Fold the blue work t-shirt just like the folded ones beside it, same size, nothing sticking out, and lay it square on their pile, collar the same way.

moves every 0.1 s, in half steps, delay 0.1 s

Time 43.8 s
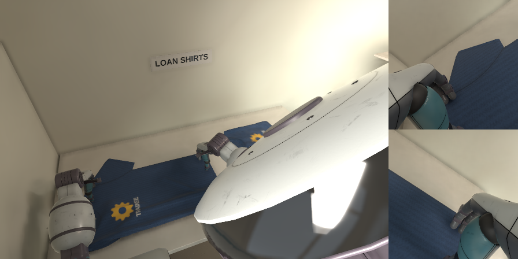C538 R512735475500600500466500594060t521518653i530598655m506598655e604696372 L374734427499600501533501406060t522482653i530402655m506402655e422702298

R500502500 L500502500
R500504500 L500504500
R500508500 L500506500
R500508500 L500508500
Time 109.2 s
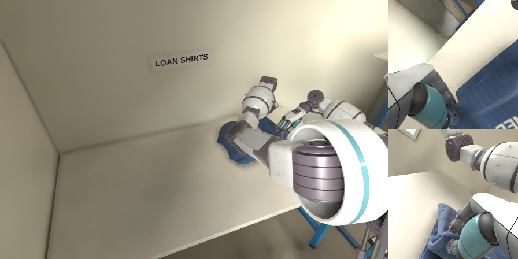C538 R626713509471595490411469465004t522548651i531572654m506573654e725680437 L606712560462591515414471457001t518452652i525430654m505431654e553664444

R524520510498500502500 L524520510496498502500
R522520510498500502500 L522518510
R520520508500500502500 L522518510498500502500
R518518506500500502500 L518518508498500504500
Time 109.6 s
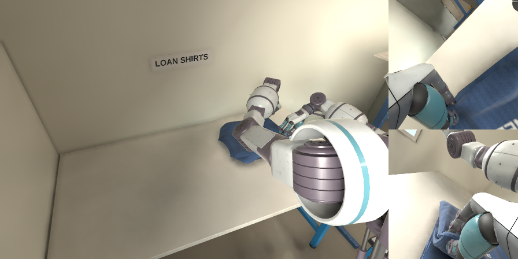C538 R631717511469594489412467466004t522548651i531572654m506573654e726681436 L611716562461591512415469457001t518452652i525430654m505431654e560662447

R518516508500500502500 L518514508
R518516508500500502500 L516514508498498502500
R516514506498500502500 L516514506
R510508504 L510506504
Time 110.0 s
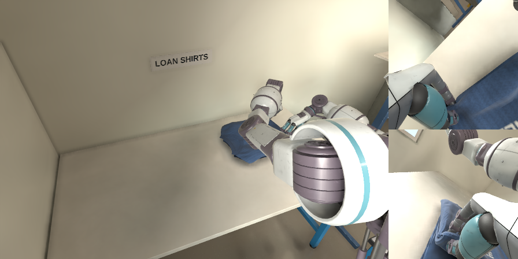C538 R635721512467594489413465466004t522548651i531572654m506573654e726681435 L615720563459591510416466458001t518452652i525430654m505431654e567659448

hold
hold
L500500500
hold
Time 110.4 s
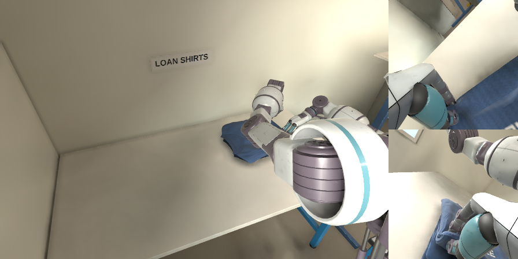C538 R636722513466593488413464466004t522548651i531572654m506573654e726682435 L616721564459590510416466458001t518452652i525430654m505431654e568659449

hold
R502500502 L502500502
R500500504 L502500502
R500500502
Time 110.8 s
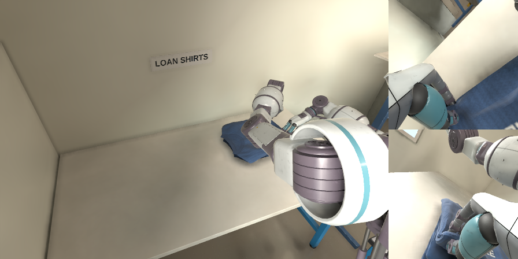C538 R636722513467593488413464466004t522548651i531572654m506573654e726682435 L616721564459590510416466458001t518452652i525430654m505431654e569659449

hold
hold
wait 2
R506506502500500504500 L506506502498500502500
R512512504500500506500 L512512504e516480510
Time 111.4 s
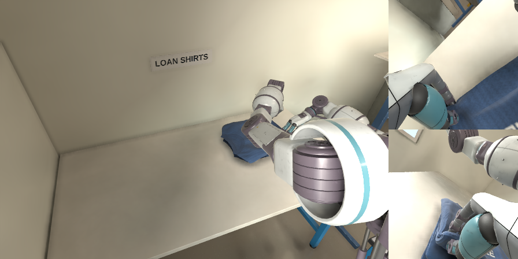C538 R636722513467593488413464466004t522548651i531572654m506573654e726681435 L616721564459590510416466458001t518452652i525430654m505431654e569659449

R514514506 L514514504498500502500e514478512
R510510506m500489495 L510510504e510486508
R506506502t503523491i498483494m500492497 L506508502t506473489i504518493m501507496e506494504
R502502500t501506498i499494498m500498499 Lt504491497i504506498m501500499
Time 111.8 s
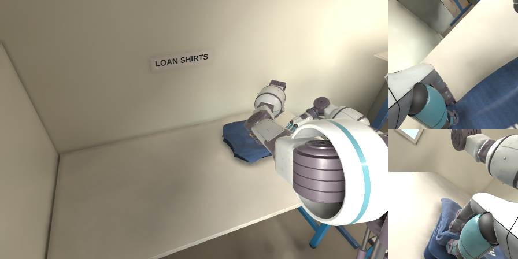C538 R638724514464592488414462466004t522548651i531572654m506573654e726682434 L618723565457590509417464458001t518452652i525430654m505431654e572655451

Rt500494502i499502501m500502501 Lt503504500i503497500m501496500
Rt500493502i500503501 Lt502506501i501496501m500495501
Rt500493502m500502501 Lt502505501i500496501m500496501
Rt500495501i500502500m500501500 Lt502504501i500496501m500497501
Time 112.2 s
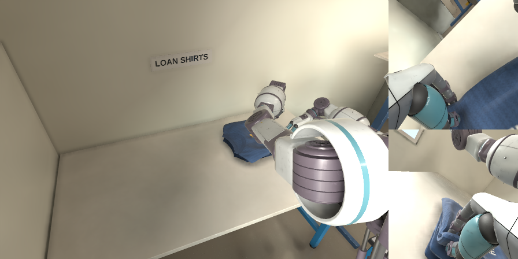C538 R638725514464593488414462466011t521543653i530574655m506575654e726682434 L619724565457590509416464458008t521456653i530428654m506427654e572655451

R502500502t500496500i500503500m500503500 L502498500t501504500i500497500m500497500
R504500502t500501500i500500499m500500499 L504500502t500501500i500499500m500500499e500492504
R504498502t500499500i500503500m500503500 L506500502t499503500i500497500m500497500e498488506
R504498502t500500499i500501500m500501500 L504498502t499501500i500499500m500499500e498488506
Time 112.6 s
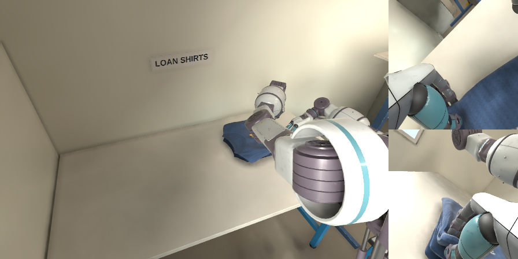C538 R639725514464593488414462466018t521538654i530577655m506577654e726682434 L619724565457590509416465458016t522460653i530424655m506424654e572654451

R504496502500500498500t500496499i500504500m500504500 L504496502500500498500t500504500i500496500m500496501e496490504
R506496502502500496500t500500499i500500499m500500501 L504496502502502496500t500501500i500499500m500499500e494492502
R506498500t500497500i500503500m500503500 L506498502t500503500i500496500m500496500e494492502
R506496500 L506496502t500500499i500500499m500499500e498490506
